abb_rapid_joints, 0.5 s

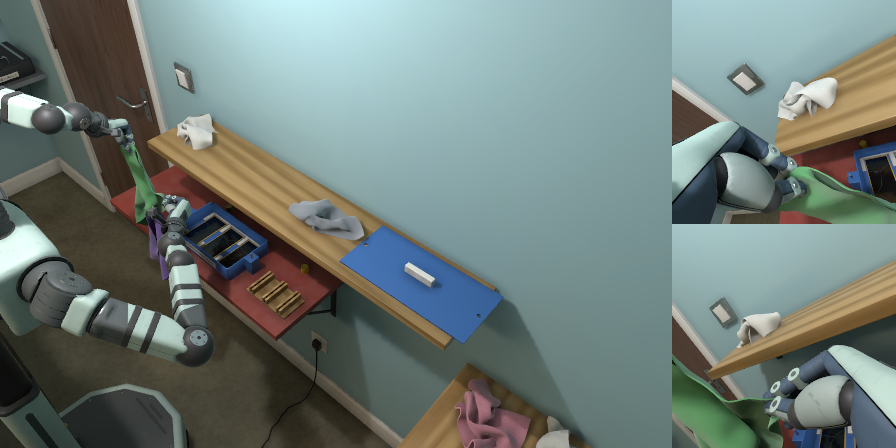R joints 48 51 124 130 14 22 -24, 456 9 1113, 0 99 -14, 100 0 1, 0, tips 12 37 104, 19 42 105, 3 41 105, -11 39 103. L joints 169 14 55 116 69 -24 32, 443 121 1246, 17 -8 -98, -83 -55 -10, 0, tips 12 -32 105, 18 -42 105, 3 -38 105, -11 -39 102. Torso joints 771. Base. Camera -49 -1132 2116, 53 50 -69, 69 -72 1
T_ROB_R: MoveAbsJ [47.8,51.1,123.7,130.0,14.3,21.9,-24.3], vmax, fine, tool0;
T_ROB_R: g_MoveTo 0.0;
T_ROB_R: Set_thumb [12.0,37.0,104.4];
T_ROB_R: Set_index [18.6,41.5,105.4];
T_ROB_R: Set_middle [2.8,40.6,105.3];
T_ROB_R: Set_ring [-10.7,38.6,102.6];
T_ROB_L: MoveAbsJ [168.7,14.1,54.6,115.8,69.1,-23.8,31.8], vmax, fine, tool0;
T_ROB_L: g_MoveTo 0.0;
T_ROB_L: Set_thumb [11.8,-32.2,104.7];
T_ROB_L: Set_index [18.4,-42.0,105.5];
T_ROB_L: Set_middle [3.3,-38.2,105.3];
T_ROB_L: Set_ring [-10.6,-38.6,102.4];
Set_torso [771.1];
Set_base [0.0,0.0,0.0];

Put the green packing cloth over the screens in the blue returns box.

T_ROB_R: MoveAbsJ [64.7,55.5,122.0,130.5,33.3,17.8,-14.8], vmax, fine, tool0;
T_ROB_R: g_MoveTo 0.1;
T_ROB_R: Set_thumb [17.1,69.0,85.7];
T_ROB_R: Set_index [14.7,20.5,93.6];
T_ROB_R: Set_middle [4.9,30.2,98.8];
T_ROB_R: Set_ring [-10.7,39.3,102.5];
T_ROB_L: MoveAbsJ [164.9,22.8,59.5,120.5,68.8,-16.7,25.5], vmax, fine, tool0;
T_ROB_L: Set_thumb [17.7,-66.4,85.5];
T_ROB_L: Set_index [15.0,-21.5,94.6];
T_ROB_L: Set_middle [4.9,-27.7,98.6];
T_ROB_L: Set_ring [-10.6,-38.5,102.4];
Set_torso [770.2];
Set_base [-0.1,-0.1,0.0];
